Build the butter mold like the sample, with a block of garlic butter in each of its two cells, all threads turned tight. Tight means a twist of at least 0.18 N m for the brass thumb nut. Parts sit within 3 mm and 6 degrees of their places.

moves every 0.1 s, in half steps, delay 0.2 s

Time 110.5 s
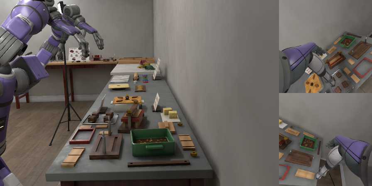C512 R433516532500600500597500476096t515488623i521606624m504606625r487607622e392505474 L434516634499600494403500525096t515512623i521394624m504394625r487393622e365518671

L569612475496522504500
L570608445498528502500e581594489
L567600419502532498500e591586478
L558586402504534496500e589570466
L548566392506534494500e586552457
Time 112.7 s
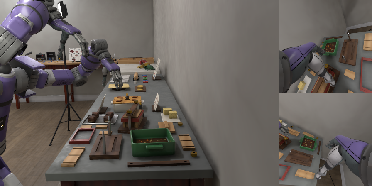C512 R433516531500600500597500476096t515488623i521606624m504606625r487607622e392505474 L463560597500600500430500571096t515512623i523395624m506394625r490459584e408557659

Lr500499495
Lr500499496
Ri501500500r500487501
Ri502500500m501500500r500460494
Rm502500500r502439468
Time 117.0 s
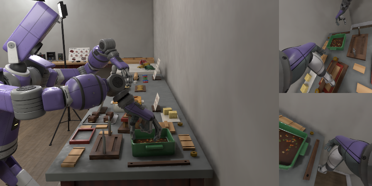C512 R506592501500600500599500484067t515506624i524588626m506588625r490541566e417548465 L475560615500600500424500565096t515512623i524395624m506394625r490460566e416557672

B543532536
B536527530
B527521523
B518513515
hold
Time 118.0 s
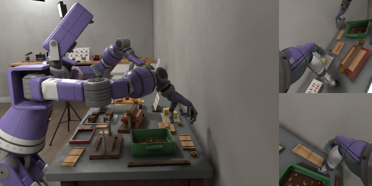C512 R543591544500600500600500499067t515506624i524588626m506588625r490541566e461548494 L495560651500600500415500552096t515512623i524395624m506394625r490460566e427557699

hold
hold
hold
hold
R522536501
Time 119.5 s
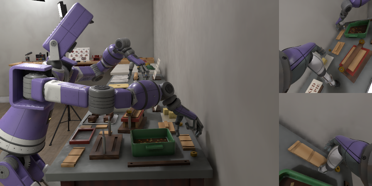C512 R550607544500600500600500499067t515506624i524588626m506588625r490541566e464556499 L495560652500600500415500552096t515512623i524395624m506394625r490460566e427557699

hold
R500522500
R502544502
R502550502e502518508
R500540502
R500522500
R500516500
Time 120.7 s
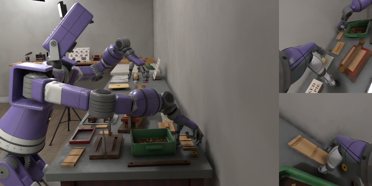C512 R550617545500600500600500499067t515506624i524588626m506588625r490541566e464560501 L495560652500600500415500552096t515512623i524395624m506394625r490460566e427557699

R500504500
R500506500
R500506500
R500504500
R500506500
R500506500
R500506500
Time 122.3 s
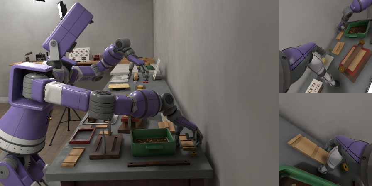C512 R550619545500600500600500499067t515506624i524588626m507588625r490541566e464561501 L495560652500600500415500552096t515512623i524395624m506394625r490460566e427557699

Rt500505500
Rt500505500i500496500m500495500
Rt500505500i500496500m500495500
Ri500496500m500495500
Rt500504500i500495500m500495500
Rt500504500i500495500m500495500
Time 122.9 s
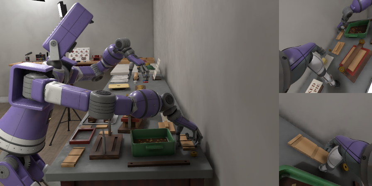C512 R550619545500600500600500499056t515511624i524583626m507582625r490541566e464561501 L495560652500600500415500552096t515512623i524395624m506394625r490460566e427557699

Rt500499500i500495500m499500500
Ri500495500m500501500
Rt500503500i500499500m500498500
Rt501514499i499496499m500494499r500500498
Rt501522497i499492499m500490498r500500497
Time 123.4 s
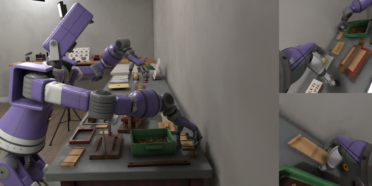C512 R550618545500600500600500499051t515512624i524578626m506579625r490541566e464561501 L495560652500600500415500552096t515512623i524395624m506394625r490460566e427557699

Rt501523496i499490498m500490497
Rt501523495i499489498m500488497r500500497
Ri499488498r500500497
Rm499488497
Rr500500497
hold
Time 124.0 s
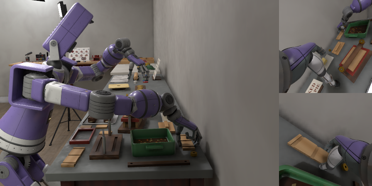C512 R550619545500600500600500499047t515516624i524577625m507577625r490541562e464561501 L495560652500600500415500552096t515512623i524395624m506394625r490460566e427557699

R500498500 L500500498t500498500i500504501m500502500
R496472502502500504500r500501497 L499494476502502498500t500493501i500510501m500507500
R494436506506502510500 L498484446506506496500t500489501i500514501m500512500
R483400513515508525500 L498476414510512492500t500485501i500512500m500512500
R469384523524512541500r500501499 L498472396512514491500t500487500i500511500m500512500
R461372530530514551500 L499468386512514491500t500488500i500511500m500512500
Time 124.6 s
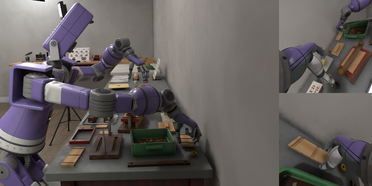C512 R549613545497600502600503499047t515515624i523577625m506577625r490541557e464558501 L495559647502600502416500554089t515506624i524404626m506400625r490460566e431557697

R459376532532514553500 L499468388510514490500t500487500i500512500m500512500
R457378534532516553500 L499468386510514490500t500486500i500511500m500512500e569458437
R452386536530516553500 L497470388512514491500t500489500i500512500m500512500e559442436
R442404544530516553500 L497468388512514491500t500491500i500505500m500512500e551432434
R430430553532516553500 L497470390510516490500t500493500i500506500m500505500e547438426
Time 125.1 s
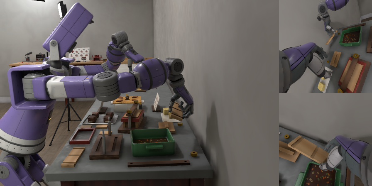C512 R539585552463590525592540493047t515516624i523577625m506577625r490542556e468544511 L495552622510599511422501563054t515488624i524420626m506417625r490460566e451552682

R415464561532516551500e499516482 L499480424506510492500t500498500m500505500
R401488570532516553500e494546454 L499492466t500497500
R391500578532516555500e486568443 Lt500497499i500503499m500504499r500500499
R389508581532514553500e486580449 Lt500499500i500501500m500501500
R393510576530514551500e482580455 Lt500499500
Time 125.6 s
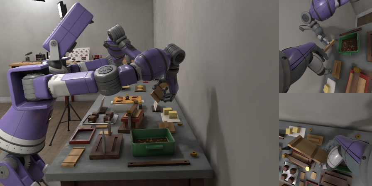C512 R518565568433550555560580499047t515516624i523577625m506577625r490542556e469542513 L495545597518597518429500571031t515476624i524431626m506430625r490460566e461539667

R403510568526514547500 L500500498
R424506553521510537500
R446508538515508525500 L500502500
R473504519509504512500
R490504508504502506500
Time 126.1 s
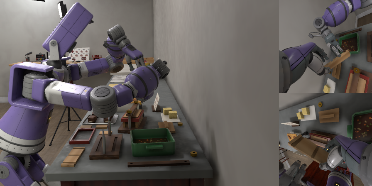C512 R494564586428509569526596514047t515516624i523577625m506577625r490542556e465560503 L495544598519597518429500571028t515474624i524432626m506432625r490460566e461539667

hold
R500502500
hold
B498498500
B495495500
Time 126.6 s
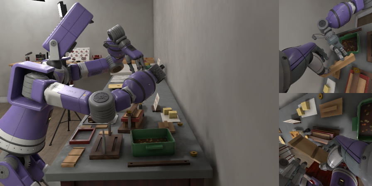C512 R489565589430499571518597518047t515516624i523577625m506577625r490542556e464563502 L495545598518597518429500571028t515474624i524432626m506432625r490460566e461540668

B490490500
B486485500
B482481500
R498498498 B478477500
B474473500
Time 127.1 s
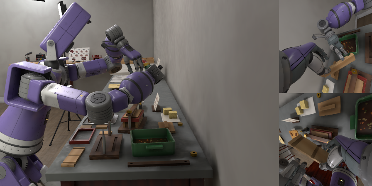C512 R486565586430499571518597518047t515516624i523577625m506577625r490542556e460563499 L492545594518597518429500571028t515474624i524432626m506432625r490460566e458540664

B470470501
B468467501
B465465500
B464462500
B462460500
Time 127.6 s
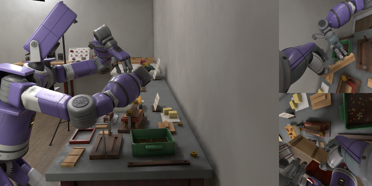C512 R472565572429499571518597518047t515516624i523577625m506577625r490542556e447563485 L478545580518597518429500571028t515474624i524432626m506432625r490460566e444540650

B461460501
B461461500
B461460500
B462461500
B463462501
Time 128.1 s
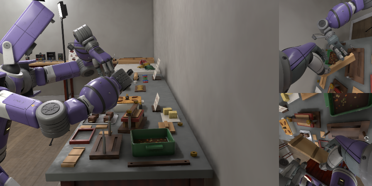C512 R452565552429499571518597518047t515516624i523577625m506577625r490542556e427563465 L459545560518597518429500571028t515474624i524432626m506432625r490460566e424540630

B465464501
B468466500
B470469500
B473473500
B477476500
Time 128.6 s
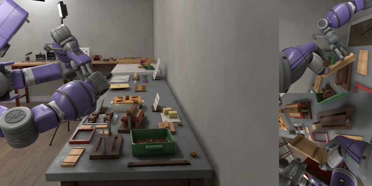C512 R433565533429499571518597519047t515516624i523577625m506577625r490542556e409563446 L440545542519597518429500571028t515474624i524432626m506432625r490460566e406540611

B481481500
B485485500
B490490500
B494494500
hold
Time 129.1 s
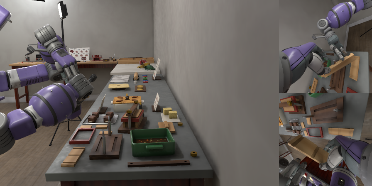C512 R423565522429499571518597519047t515516624i523577625m506577625r490542556e398563434 L429545530519597518429500571028t515474624i524432626m506432625r490460566e394540600

hold
hold
hold
Rt500522496r500501499
hold
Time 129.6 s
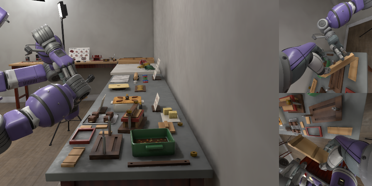C512 R421565520429499571518597518047t515516624i523577625m506577625r490542556e396563433 L427545529518597518429500571028t515474624i524432626m506432625r490460566e393540599

hold
L506526506500500502500
L512550510500498504500
L511556512
L510542508
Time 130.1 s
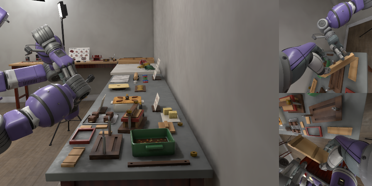C512 R421565520429499571518597518047t515516624i523577625m506577625r490543555e396563433 L427545529518597518429500571028t515474624i524432626m506432625r490460566e393540599

L504526504
L502516502
L502508502
hold
L500500500
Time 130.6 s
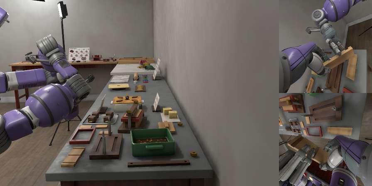C512 R421565520429499571518597518047t515516624i523577625m506577625r490543555e396563433 L429556531517597518429499570028t515474624i524432626m506432625r490460566e391547602

Lt500498500i500504500m500503500
Lt500495500i500506500m500505500
Li500506500
Lt500496500i500506500m500505500
Lt500496500i500506500m500505500
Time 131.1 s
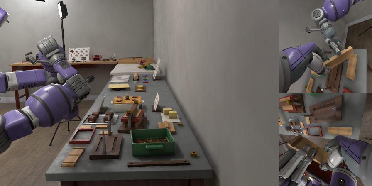C512 R421565520429499571518597518047t515516624i523577625m506577625r490543555e396563433 L429556531517597518429499570021t515472624i524436626m506435625r490460566e391547602

Lt500496500i500506500m500505500
Lt500496500i500507500m501505500
Lt500498500m501505500
Lt500501500i499501499m500505500
Lm500506500
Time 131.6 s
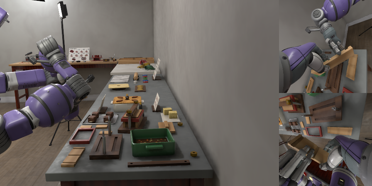C512 R421565520429499571518597518047t515516624i523577625m506577625r490543555e396563433 L429556531517597518429499570010t515467625i524443627m506442626r490460566e391547602

Lt500494499i499505499m500501499
Lt500488497i499508498m500502498r500500499
Lt501483495i499510498m499503497r500500497
Lt501484495i498510497m499506497
Lr500500497
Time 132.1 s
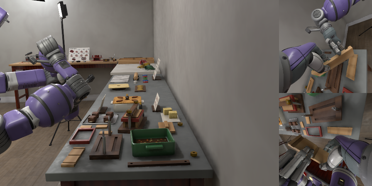C512 R421565520429499571518597518047t515516624i523577625m506577625r490543555e396563433 L429556531517597518429499570008t515468625i524445626m507444625r490460565e391547602

Li497510496r500500497
hold
Lr500500497
hold
Rt501517497i500491499m500491498 Lm500505498r500499497
Rt500506500i500497500m500497500
Rt500499500i500501500m500501500
Rt500499500i500501500m500501500 Lr500499499
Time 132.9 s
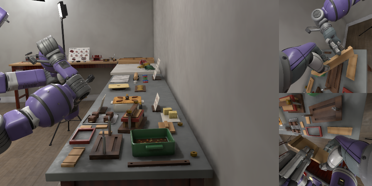C512 R421565520429499571518597518047t515516624i523577625m506577625r490543555e396563433 L429556531517597518429499570007t515467625i524445626m506445625r490460559e391547602

Rt500498500i500502500m500502500
Rt500498500i500502500m500502500
Rt500494500i500505500m500505500r500499502 Lr500499499
Rt500493500i500508500m500508500r500499505
Ri500506500r500499505
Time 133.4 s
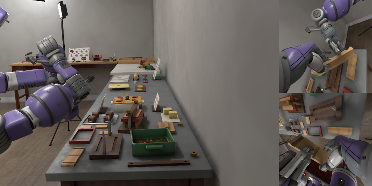C512 R421565520429499571518597519052t515513624i524580626m506580625r490543555e396563433 L429556531517597518429499570007t515467625i524446626m507445626r490458557e391547602

Rm500504500r500499505
R504500496m500501500r500499505
R521500479r500499505
R538500462r500499504 L500500500
R536502463
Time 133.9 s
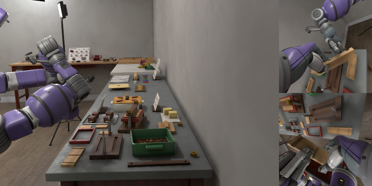C512 R422565519429499571518597519066t515506624i524587626m506588625r490541563e396563433 L429556531517597518429499570007t515467625i524446626m507445626r490457556e391547602

R523500477
R508500490
Lt503485496i498510496m499505498
R500500500
hold
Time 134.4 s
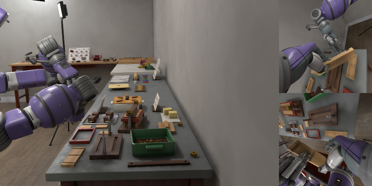C512 R428565513429499571518597519066t515506624i524587626m506588625r490540566e397562434 L429556531517597518429499570007t515467625i524446626m507445626r490457556e391547602

hold
hold
R501498476497492486500 L508514508498492498500
R500496450491484470500 L517530517494482498500
R499492426488476455500 L527546525492474496500
R498492414486472447500 L531552527490470494500
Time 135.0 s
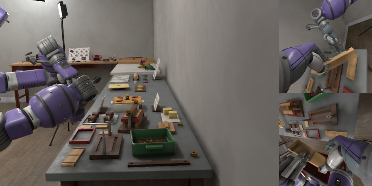C512 R428565512428502569521596518067t515506624i524587626m506588625r490540566e397561433 L430557532517597518427500569007t515467625i524446626m506444626r490457556e391548603

R498490410486470443500 L531554529488470494500
R498490408484470441500 L533556531488468494500
R496492408484470441500e466470443 L533558531490466494500
R494492408484470443500 L533558529490466492500
R494494408484468443500 L533556529490468492500
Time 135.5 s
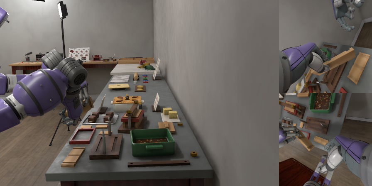C512 R428564492424539552554582517067t515506624i524587626m506588625r490540566e392554422 L437569538517598514414508550007t515467625i524446626m506444626r490457556e386557608

R492494408484468443500 L533558531490468492500
R492494408484468443500 L533556531490468494500
R490494408484470443500 L533558529488468494500t504485496i497511496e486528505
R490496408484470441500 L531556529488466494500e488526504
R490498408484470443500 L529556527490468494500
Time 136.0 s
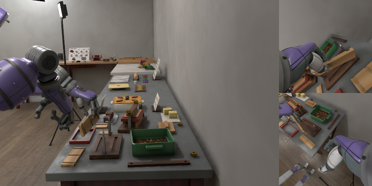C512 R427564465448582523584546528067t515506624i524587626m506588625r490540566e380550407 L446585546520597510404518519007t515467625i524446626m506444626r490457556e381566611

R489500415486472447500 L517546517494480496500
R491504428488474453500 L510534508
R494512458491482468500 L502518502
R497518484495488480500 L500510500
R500514498496494490500 L502504500
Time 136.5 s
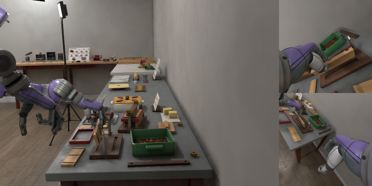C512 R426565442490599503588508547067t515506624i524587626m506588625r490540566e357551391 L452597552522597508403522498007t515468625i523446626m506445626r490457556e379572611

R500508500 L502502500
R500504500500500498500 L500502500
hold
hold
hold
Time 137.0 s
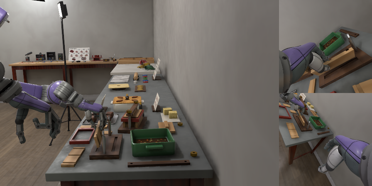C512 R426567440500600500585500552067t515506624i524587626m506588625r490540566e351551389 L452599552522597508403522498007t515468625i523446626m506445626r490457556e379573611

hold
L500506502t503485495m500504498
L502514502498502500500
L502518502498504502500
L502516500
L500514500498502500500
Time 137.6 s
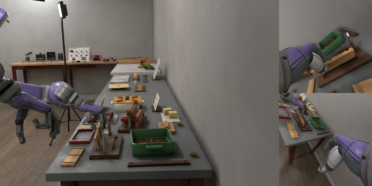C512 R426568440500600500586500552067t515506624i524587626m506588625r490540566e351551389 L452600552522597507403522498007t515467625i523446626m506445626r490457556e378573612

L498512498
L494506500
L492504500
L494502500500500504500
L498502500502498510500
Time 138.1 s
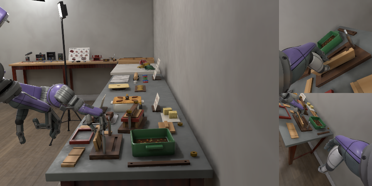C512 R426568440500600500586500552067t515506624i524587626m506588625r490540566e351551389 L452604552522597506402522500007t515467625i523446626m506445626r490457556e377575612

L508502500501496520500
L516502499501496530500
L518502495499498526500
L512500493499500518500
L504500492
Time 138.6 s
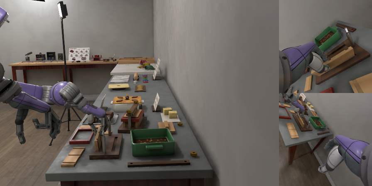C512 R426568440500600500586500552067t515506624i524587626m506588625r490540566e351551389 L453605552506600506400506498007t515468625i523446626m506445625r490457556e380574609

L500500494498500502500
L500506500494500500500e496498506
L500512504490500500500e487500515
L502514508486500499500
L500514510486500499500m500503499
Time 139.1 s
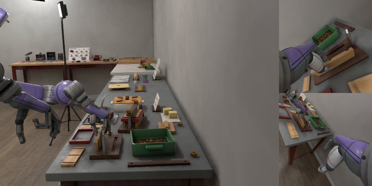C512 R426568440500600500585500552067t515506624i524587626m506588625r490540566e351551389 L454606551501600504400501498007t515467625i523446626m506445625r490457556e383573607

hold
L500502504496500500500
hold
hold
hold
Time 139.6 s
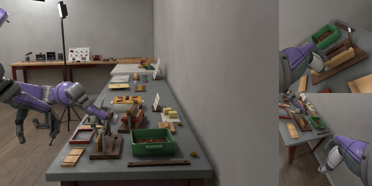C512 R426568440500600500586500552067t515506624i524587626m506588625r490540566e351551389 L454608552501600496400501498007t515467625i523446626m506444626r490457556e380574610

hold
L500502500
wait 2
R501514526500506500500t500498500i500502500m500502500 Lt501493498i499506498m500502499
R502528556500512500500 L500502502t500501500i500501500m500501500
R503542584500520500500e539512516 Li500499500m500499500
R504548598500524500500 Lt500501500i500498500m500498500
